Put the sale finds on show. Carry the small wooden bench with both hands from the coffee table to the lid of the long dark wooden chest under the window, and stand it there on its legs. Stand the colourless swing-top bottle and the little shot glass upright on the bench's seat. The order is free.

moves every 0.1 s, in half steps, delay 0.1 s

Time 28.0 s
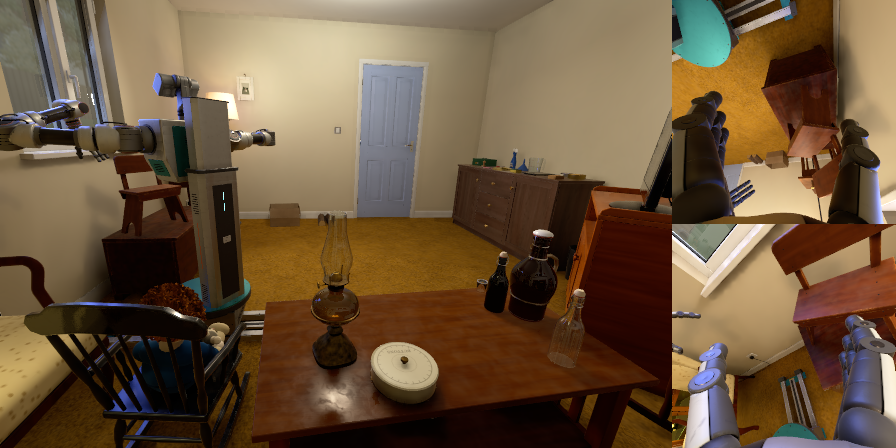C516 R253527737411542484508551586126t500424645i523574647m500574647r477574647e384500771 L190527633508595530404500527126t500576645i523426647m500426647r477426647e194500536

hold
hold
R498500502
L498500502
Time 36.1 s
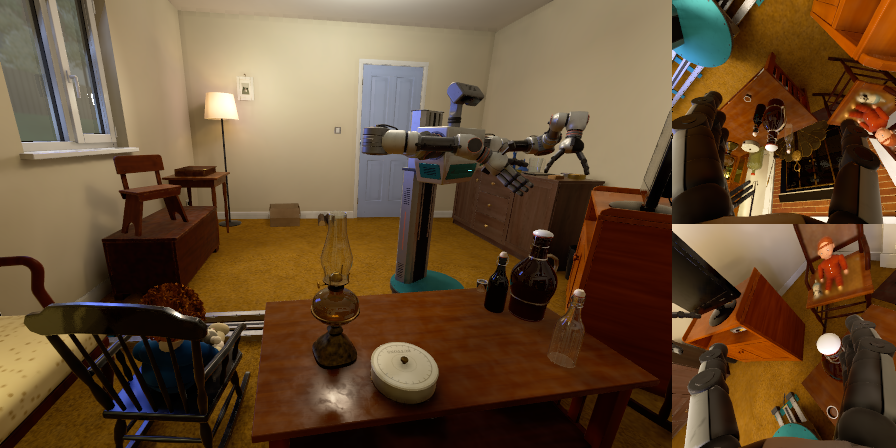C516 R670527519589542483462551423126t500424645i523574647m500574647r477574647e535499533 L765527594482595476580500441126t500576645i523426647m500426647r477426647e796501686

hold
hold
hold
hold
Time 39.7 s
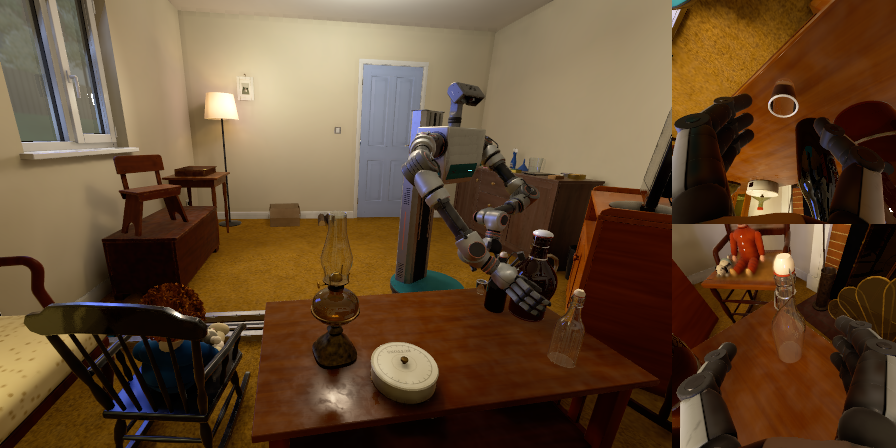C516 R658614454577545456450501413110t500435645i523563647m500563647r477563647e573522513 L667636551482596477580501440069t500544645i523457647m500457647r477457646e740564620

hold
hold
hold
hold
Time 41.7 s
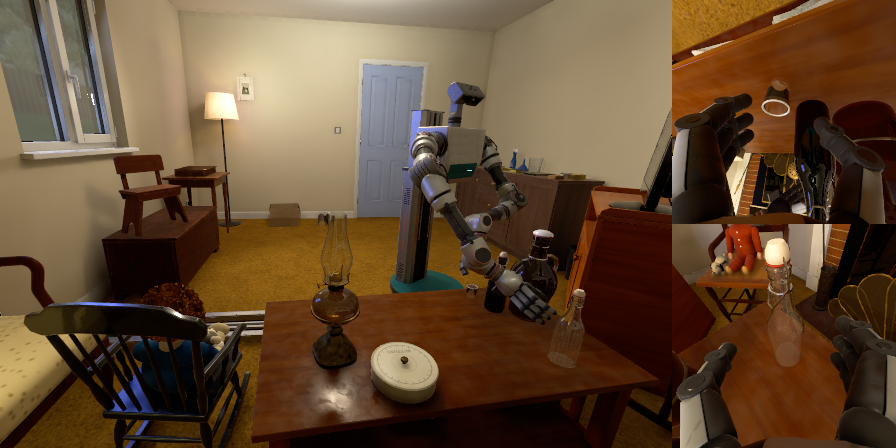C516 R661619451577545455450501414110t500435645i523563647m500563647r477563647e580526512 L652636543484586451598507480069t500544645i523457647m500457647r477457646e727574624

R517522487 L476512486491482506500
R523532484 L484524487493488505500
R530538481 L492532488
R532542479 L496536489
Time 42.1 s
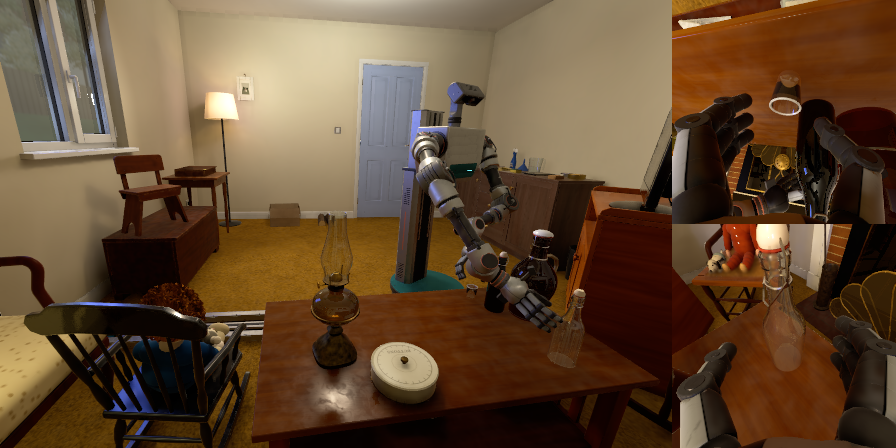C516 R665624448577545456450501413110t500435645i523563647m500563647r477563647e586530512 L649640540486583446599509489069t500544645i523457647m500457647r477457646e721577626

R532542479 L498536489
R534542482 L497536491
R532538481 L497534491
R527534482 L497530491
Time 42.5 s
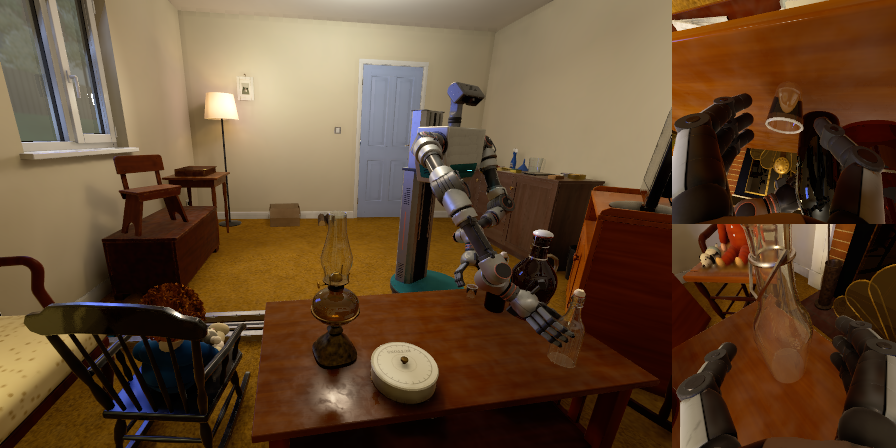C516 R673634443577545456450501413110t500435645i523563647m500563647r477563647e605543515 L648649538486583446599509489069t500544645i523457647m500457647r477457646e715578627

R520526487 L497522493
R511514494
hold
hold
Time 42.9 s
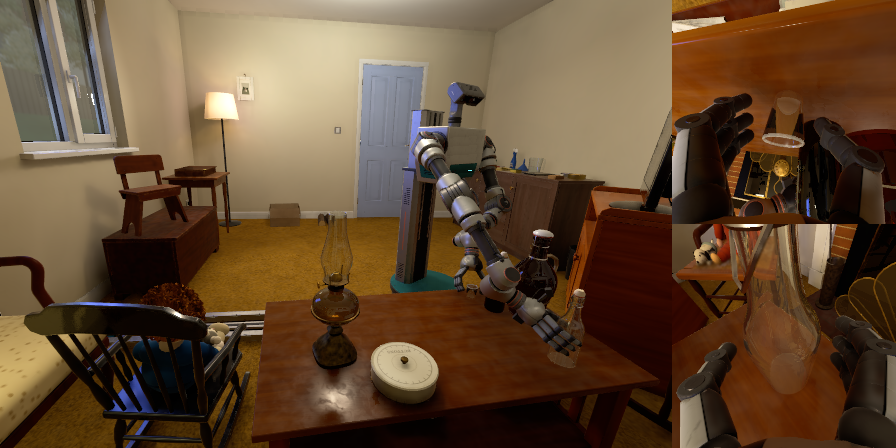C516 R676638442577545456450501414110t500435645i523563647m500563647r477563647e612548519 L648651537486583446599509489069t500544645i523457647m500457647r477457646e713579627

hold
Rt500504500i500496500m500496500r500496500 Lt500496500i500504500m500504500r500504500
Rt500505500i500495500m500495500r500495500 Lt500495500i500505500m500505500r500505500
Rt500505500i500495500m500495500r500495500 Li500505500m500505500r500505500
Ri500495500m500495500r500495500 Lt500495500i500505500m500505500r500505500
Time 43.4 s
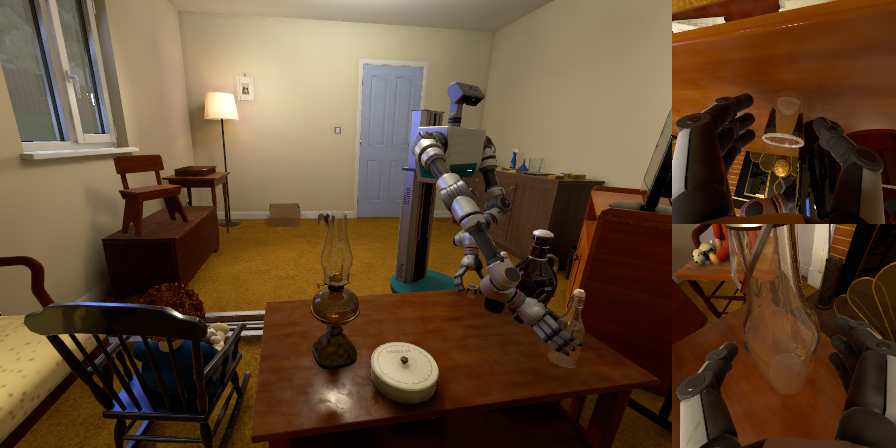C516 R676638442577545455450501414105t500438645i523560647m500560647r477560647e612548519 L648651537486583446599509489064t500542645i523459647m500460647r477460646e713579627

Rt500502500i500495500m500495500r500495500 Lt500495500i500505500m500505500r500505500
Rt500502500i500495500m500495500r500495500 Lt500495500i500505500m500505500r500505500
Rt500503500i500495500m500495500r500495500 Lt500495500i500505500m500505500r500505500
Rt500503500i500495500m500495500r500495500 Lt500495500i500505500m500505500r500505500
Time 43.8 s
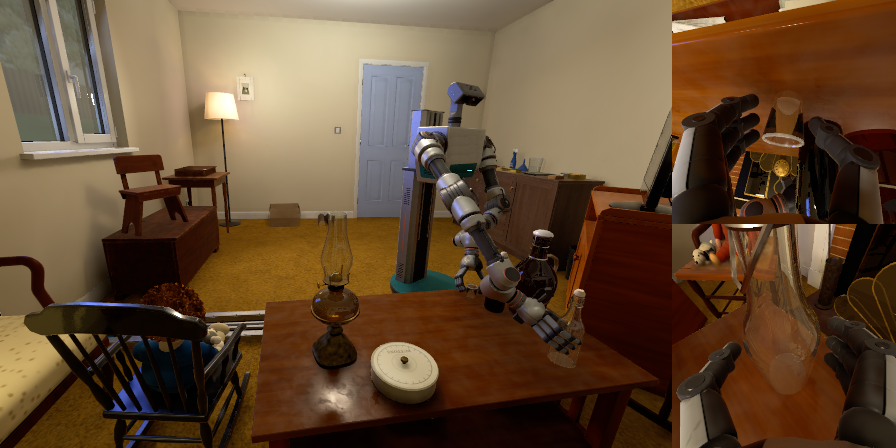C516 R676638442577545455450501414096t500441645i523555647m500555647r477555647e612548519 L648651537486583446599509489054t500537645i523465647m500465647r477465646e713579627

Rt500504500i500495500m500495500r500495500 Lt500495500i500505500m500505500r500505500
Rt500504500i500495500m500495500r500495500 Lt500495500i500505500m500505500r500505500
Rt500504500i500495500m500495500r500495500 Lt500494500i500505500m500505500r500505500
Rt500505500i500495500m500495500r500495500 Lt500494500i500505500m500505500r500505500
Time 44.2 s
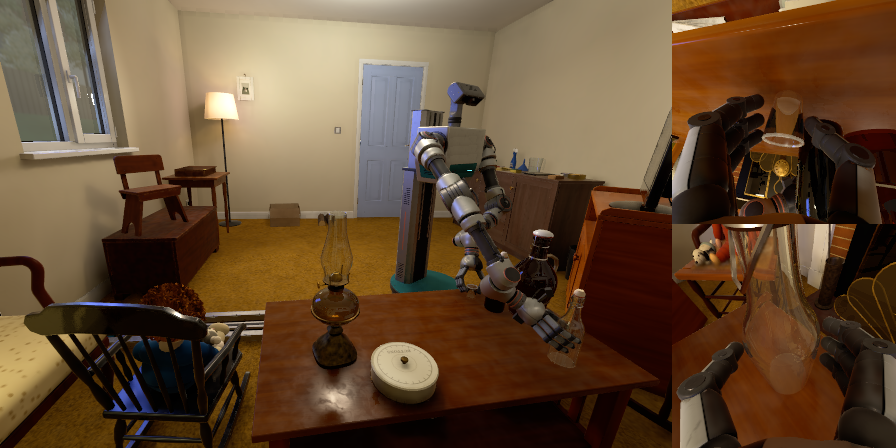C516 R676638442577545455450500414087t500444645i523549646m500549647r477549646e612548519 L648651537486583446599509489044t500532645i523470647m500471647r477470647e713579627

Rt500505500i500495500m500495500r500495500 Lt500494500i500505500m500505500r500505500
Rt500505500i500495500m500495500r500495500 Lt500499500i500505500m500505500r500505500
Rt500505500i500495500m500495500r500495500 Li500505500m500501500r500505500
Rt500505500i500495500m500495500r500495500 Li500505500r500505500
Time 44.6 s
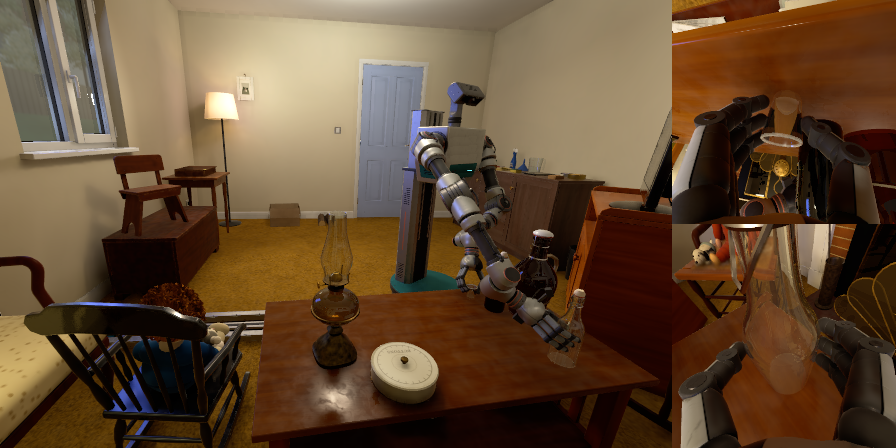C516 R676638442577545455450500414077t500449645i523543646m500543647r477543646e612548519 L648651537486583446599509489036t500528646i523476647m500474647r477476646e713579627

Rt500505500i500495500m500499500r500495500 Li500505500m500500499r500505500
Rt500505500i500495500r500495500 Li500505500r500500499
Rt500504500i500500501m500501500r500500501 Li500505500r500499500
Rt500502500i500499500m500499500r500499500 Li500505500
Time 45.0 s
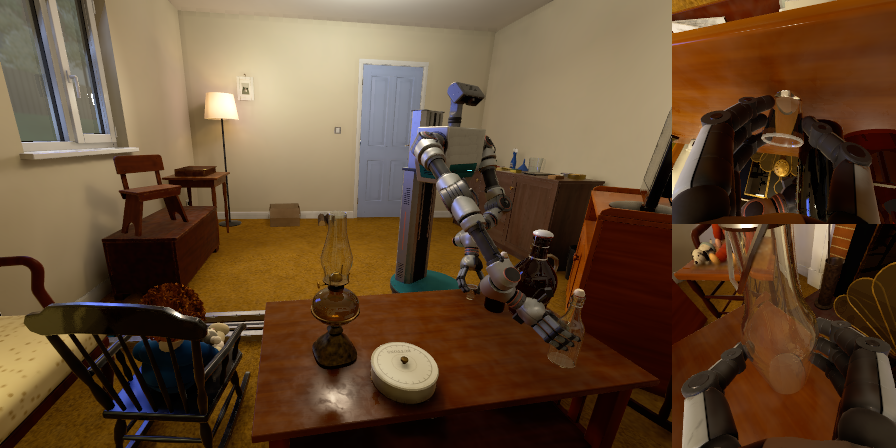C516 R676638442577545455449500414070t500454645i523539647m500542647r477540647e612548519 L648651537486583446599509489038t500529646i523482647m500474647r477480647e713579627

Rt500511499i500494499m500494499r500493499 Li500505500
Rt500520497i500487498m500488499r500487498 Lt500493498i500503499m500503499r500503499
Rt500524496i500485498m500486499r500485498 Lt500485495i500506497m500507498r500507498
Rm500487499 Lt500478492i500509496m500510498r500510497
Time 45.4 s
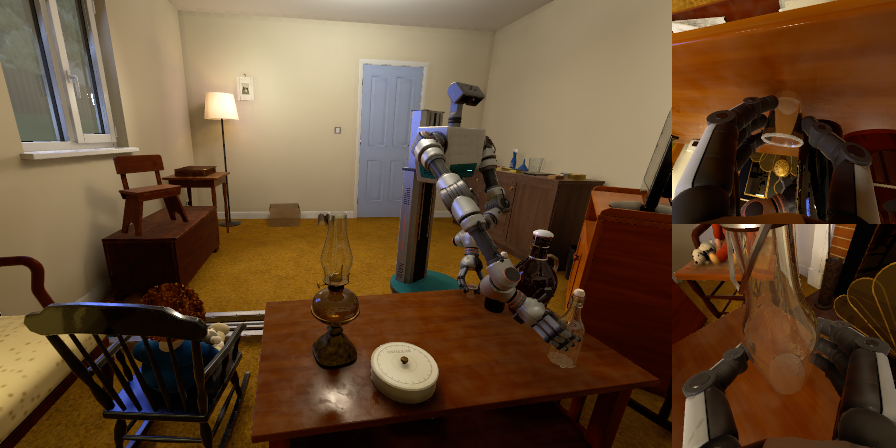C516 R676638442577545455450500414067t500456645i523539647m500541646r477539646e612548519 L648651537486583446599509489037t500529645i523485647m500474646r477478647e713579627

R500496500t500525496i500485498m500485499r500484498 L500494500t500478492i500511495m500511497r500510497
R500478500 L500474500t500483495i500509497m500509498r500508498
R500458500 L500452498t500485495
R498442500m500486498 L500436500m500510498e529484485
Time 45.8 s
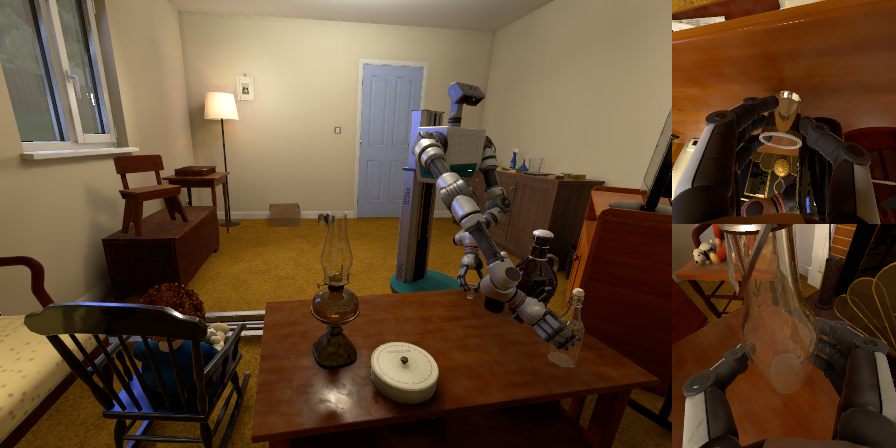C516 R676636442577546455450500414065t500457645i523538647m500540647r477538647e610546517 L648649537486583446599509489034t500526644i523486646m500474646r477480646e714578626

R498432502 L500422500t500483495m500511498e532480481
R498422500 L500408500t500480493i500510496m500512497r500510497e530478479
R500414500500498500500 L500398498t500478492i500511496m500514496r500511496e528474477
R500408502 L502392498e525470474
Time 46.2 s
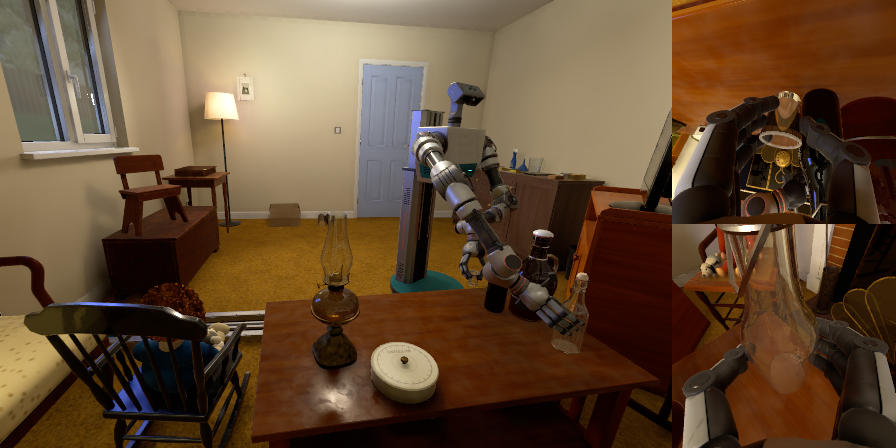C516 R676623442577546455449500414065t500456645i523537647m500540647r477538647e599532511 L648633537486583446599510489034t500526644i523486646m500474647r477480646e721575623

R498406502 L506390499e525468474
R497404506 L516392501e529468475
R498406512 L530396501e536466480
R494408521 L544400502e545466486
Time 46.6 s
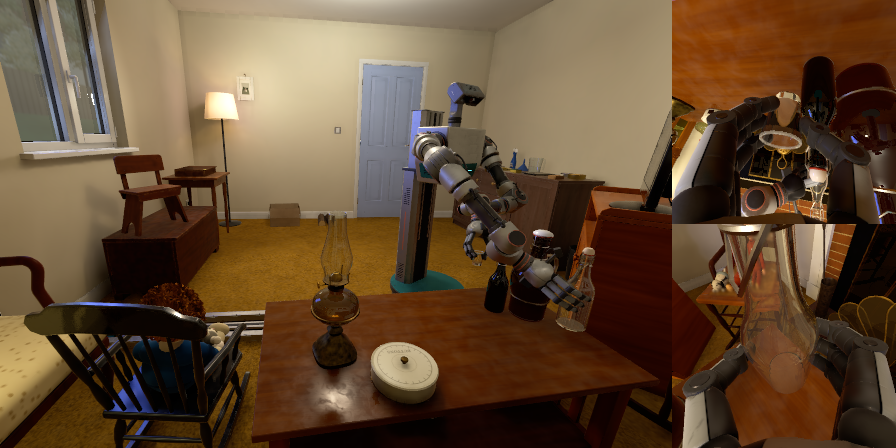C516 R675601443577546455450500414065t500456645i523537647m500539647r477538647e586512508 L651606537486583446599510489034t500525644i523486646m500474646r477480646e729566617

R492410531 L557406502e551464489
R488416543 L568414504
R487420552 L577420503
R485428562 L581426504
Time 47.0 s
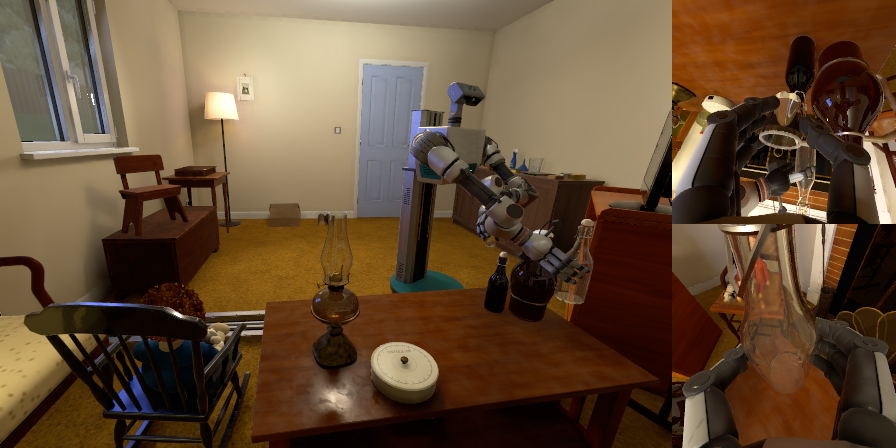C516 R673582450577546455449500414065t500456645i523537647m500539647r477538647e571502511 L664587538486583446599510489034t500525644i523486646m500474646r477480646e742559617

R484436568 L584430505
R483442572 L586432505
R483444574 L586430505
R483446576 L586430505
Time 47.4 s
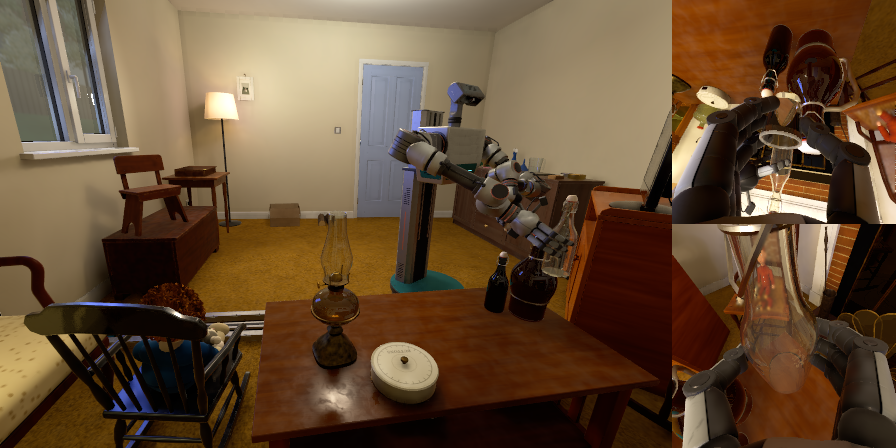C516 R670570463577546455449500414065t500456645i523537647m500539647r477538647e557504517 L680573539486583446599510489034t500525644i523486646m500474646r477481646e753553619

R482446578 L586430505
R480446578 L586432505
R481446576 L586432505
R483448574 L584430505
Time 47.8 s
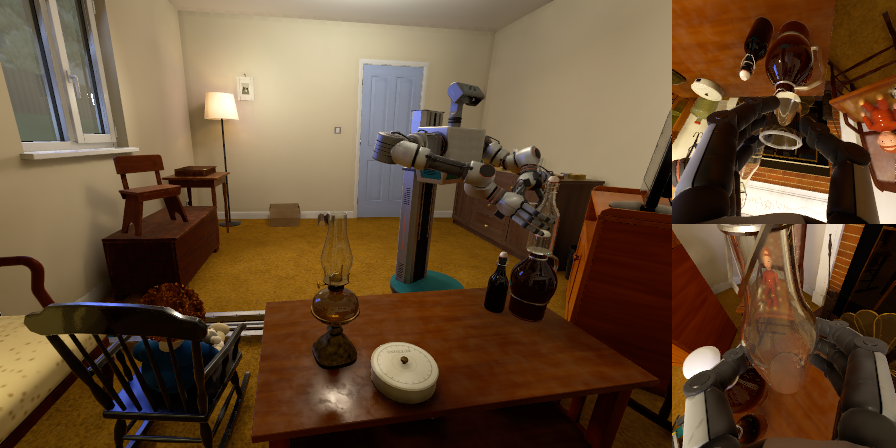C516 R664557481577546455450500414065t500456645i523537647m500539647r477538647e542505528 L701557541486583446599510489034t500525644i523486646m500474646r477481646e768542626

R484450570 L584432505
R485454564 L579436504
R486460556 L568444504
R490468543 L552456503
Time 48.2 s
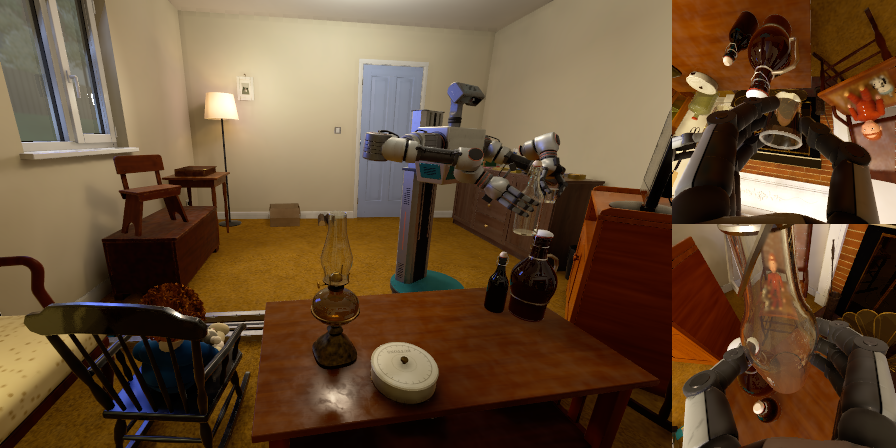C516 R661548495577546455450500414065t500456645i523537647m500539647r477538647e536504533 L717544542486583446599510489034t500525644i523486646m500474646r477481646e776534631

R495478530 L534472502
R498490514 L516488501
L504496501
R500498500
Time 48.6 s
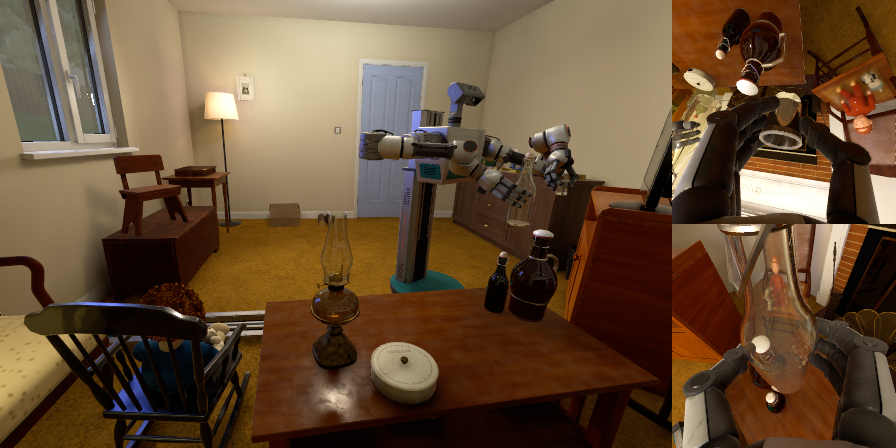C516 R659543501577546455450500414065t500456645i523537647m500539647r477538647e533504536 L725537542486583446599509489034t500525644i523486646m500474646r477481646e779530634

hold
B499500499
B498497495
B496493488
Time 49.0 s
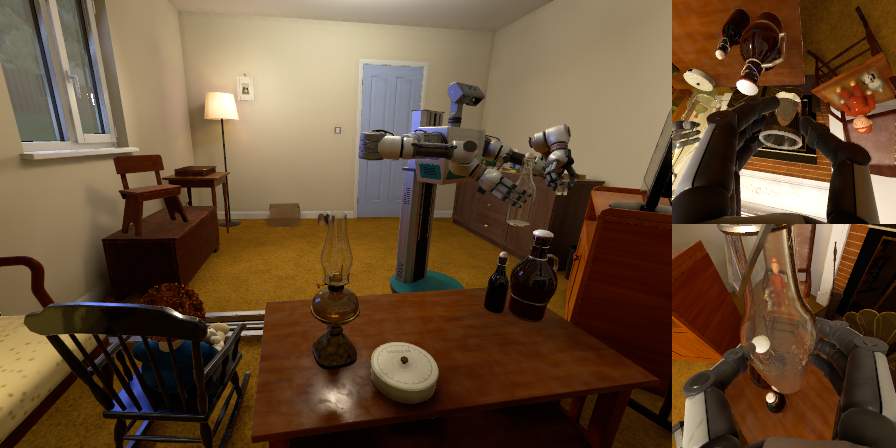C516 R659543501577546455450500414065t500456645i523537647m500539647r477538647e532504536 L724537542486583446599509489034t500525644i523486646m500474646r477481646e779530634

B493489481
B491484473
B488479466
B485474459
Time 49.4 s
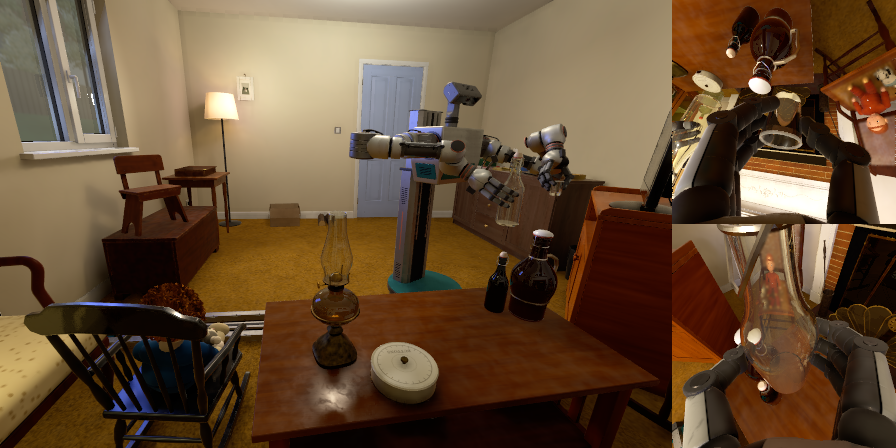C516 R646543500574546451445500416065t500456645i523537647m500539647r477538647e521504542 L713537537483583447598510483034t500525644i523486646m500474646r477481646e772530626

B484469453
B483464447
Lm500515495r500510497 B482459441
B482453436
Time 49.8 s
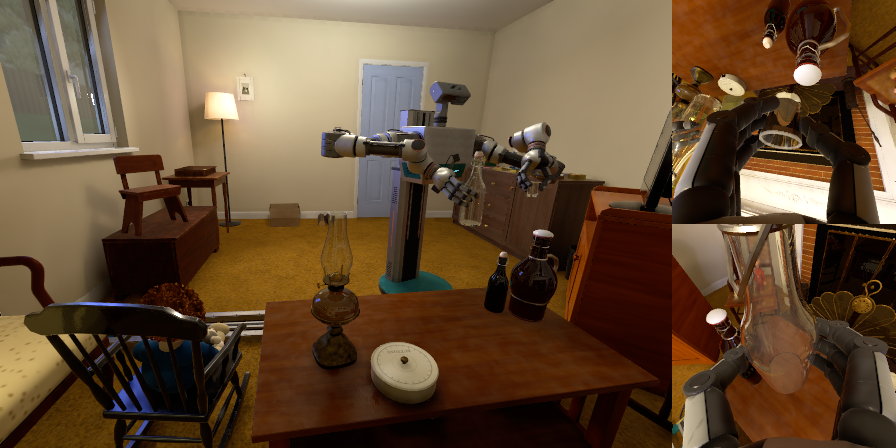C516 R609543498567546441434500425065t500456645i523537647m500539647r477538647e492504557 L681537526476583450595510470034t500525644i523486646m500474646r477481646e752530605

B483448431
B484443427
B486438424
B490434422
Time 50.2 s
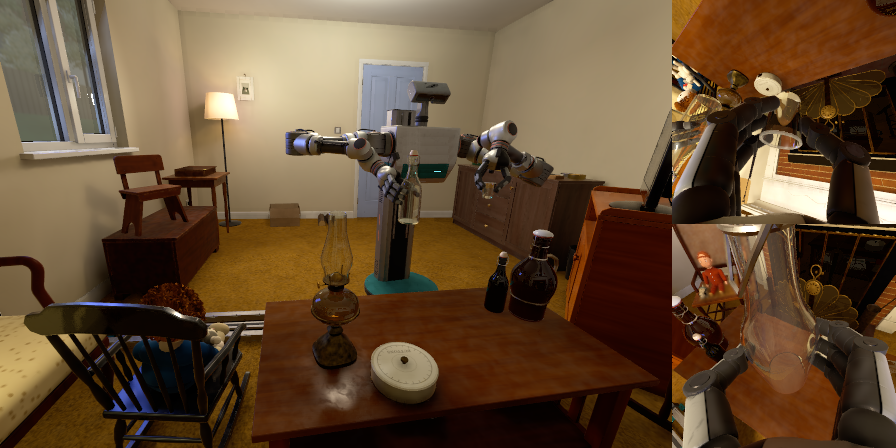C516 R554543502553546429420500440065t500456645i523537647m500539647r477538647e451504584 L630538514466583456587510451033t500525644i523486646m500474646r477481646e716530577

B494431419
B497429418
B501428417
B506428417
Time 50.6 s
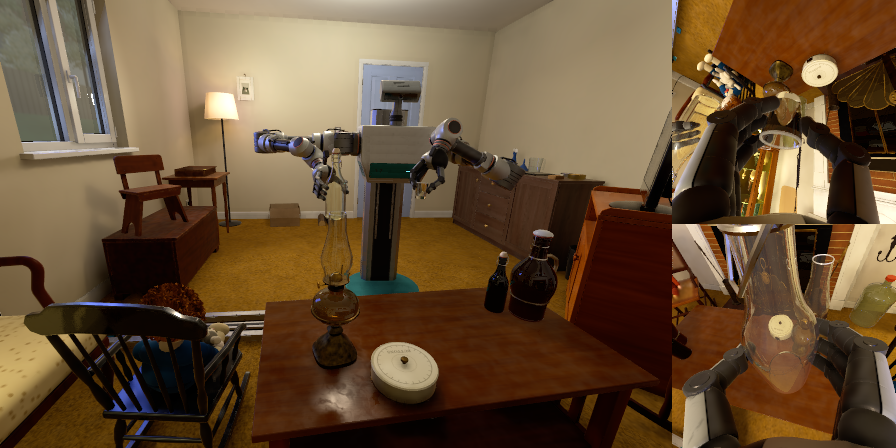C516 R490544513535546418408500461065t500456645i523537647m500539647r477538647e410504618 L566538506456583465572510431033t500525644i523486646m500474646r477481646e665530547

B511430417
B515432418
B518435420
B522440423
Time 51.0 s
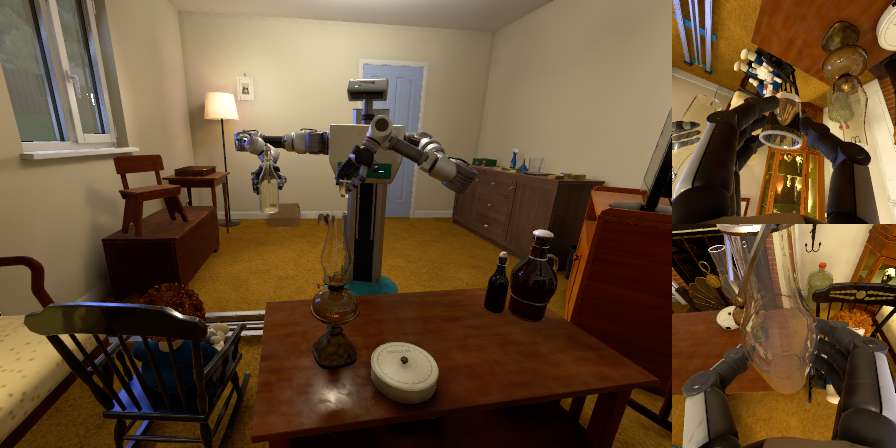C516 R427544534513546412401500486065t500456645i523537647m500539647r477538647e376504655 L500538508449583477553509415033t500525644i523486646m500474646r477481646e606530522

B524445427
B524450431
B525455435
B525461439
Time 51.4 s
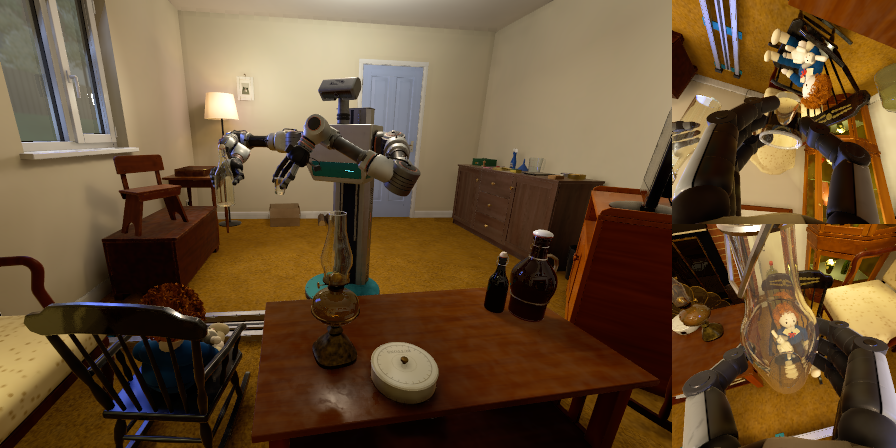C516 R379544558493546411400500508065t500456645i523537647m500539647r477538647e356504688 L444538517445583489532509406033t500525644i523486646m500474646r477481646e550530507

B524467445
B522472451
B519477457
Lt500479493 B517481464
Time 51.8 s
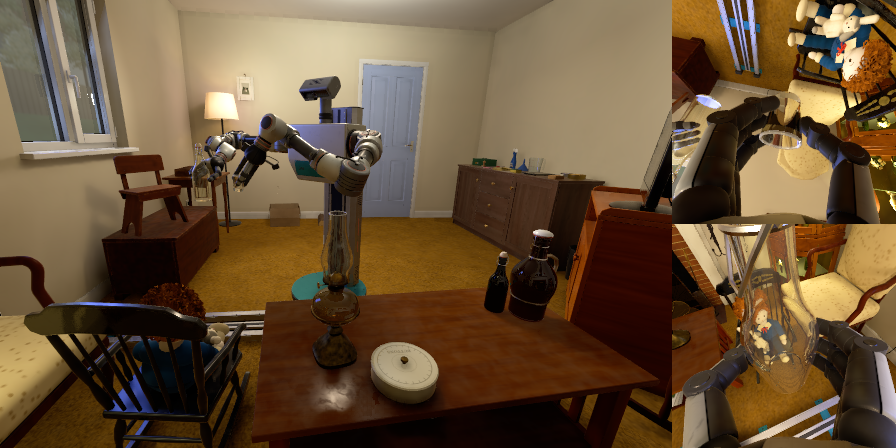C516 R349544579478546414403500525065t500456645i523537647m500539647r477538647e348504711 L406538528444583499516509402033t500525644i523486646m500474646r477481646e509530500

B514486471
B511490479
B507493486
B503497493
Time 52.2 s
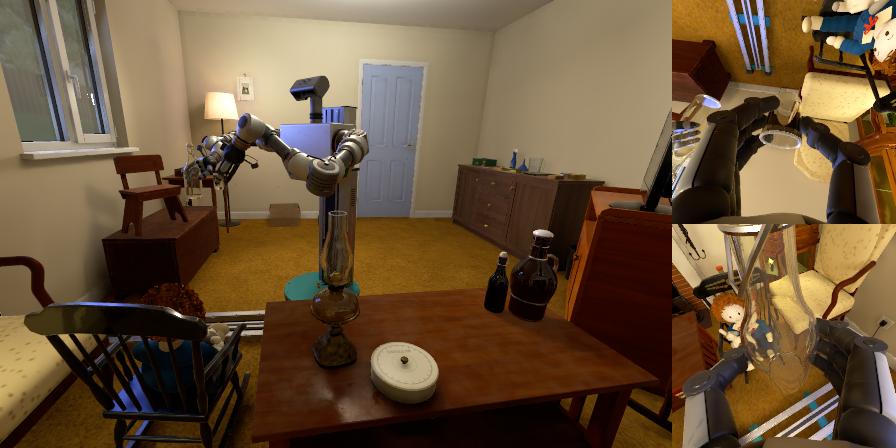C516 R335544592470546416406500534065t500456645i523537647m500539647r477538647e347504723 L387538535444583504507509401033t500526644i523486646m500474646r477481646e487530498

B502498496
B504496492
B508493484
B512489476
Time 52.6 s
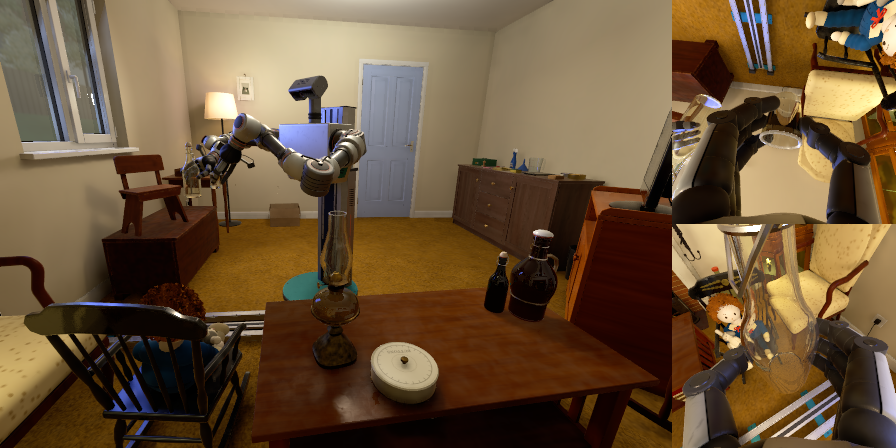C516 R332543595468546417407500536065t500456645i523537647m500539647r477538647e346504725 L383537537444583505505509401033t500526644i523486646m500474646r477481646e482530497

B517486469
B522483462
B526479455
B531477449
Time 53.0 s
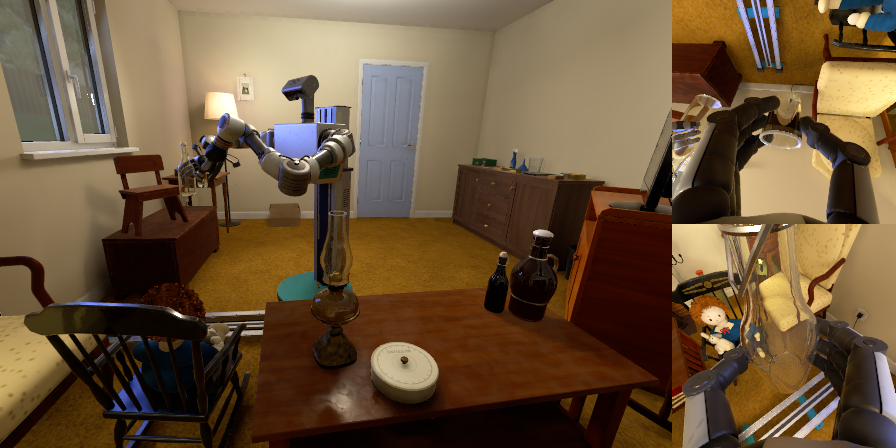C516 R320543607461546420410500544065t500456645i523537647m500539647r477538647e346504736 L365537545445583510496509401033t500526644i523486646m500474646r477481646e460530497

B537476443
B542474438
B547474433
B552475429
